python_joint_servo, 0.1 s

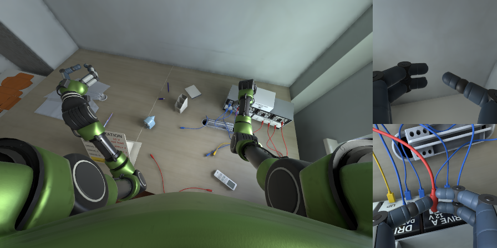R joints 13 28 74 -30 -103 -86, 620 -371 896, 11 16 -98, 37 91 19, 4, tips 0 -11 128, 12 10 130, -12 9 130. L joints 32 1 140 -5 -41 -87, 553 422 1314, 99 -9 13, 8 99 11, 20, tips 0 19 129, 12 -18 130, -12 -18 130. Torso joints 668. Base. Head 0 62. Camera 99 0 1655, 47 0 -88, 0 -100 0
right.servo_j([0.224, 0.486, 1.292, -0.517, -1.797, -1.498])
right.gripper.move(0.004)
right.move_thumb(0.000, -0.011, 0.128)
right.move_index(0.012, 0.010, 0.130)
right.move_middle(-0.012, 0.009, 0.130)
left.servo_j([0.558, 0.010, 2.449, -0.080, -0.712, -1.520])
left.gripper.move(0.020)
left.move_thumb(0.000, 0.019, 0.129)
left.move_index(0.012, -0.018, 0.130)
left.move_middle(-0.012, -0.018, 0.130)
torso.move(0.668)
base.move(0.000, 0.000, 0.000)
head.move(-0.001, 1.081)

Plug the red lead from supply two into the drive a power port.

right.servo_j([0.205, 0.514, 1.163, -0.540, -1.709, -1.424])
right.gripper.move(0.000)
right.move_thumb(0.000, 0.000, 0.121)
right.move_index(0.012, -0.003, 0.121)
right.move_middle(-0.012, 0.000, 0.125)
left.servo_j([0.559, 0.009, 2.450, -0.078, -0.712, -1.521])
head.move(-0.002, 1.081)
